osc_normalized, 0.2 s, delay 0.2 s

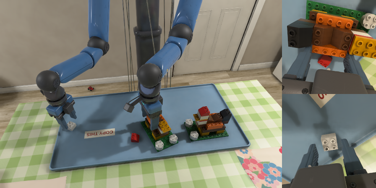R 455 -416 54, 0 1 -100, 87 -49 -1, 47. L 526 -75 95, 0 0 -100, 94 33 0, 62. Base. Camera 975 -134 674, -72 5 -69, 10 99 -4

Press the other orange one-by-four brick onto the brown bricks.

[0.000, 0.000, 0.000, 0.000, 0.000, 0.000, 0.01, 0.000, -0.003, -0.001, 0.000, 0.000, 0.000, -0.12, 0.000, 0.000, 0.000]
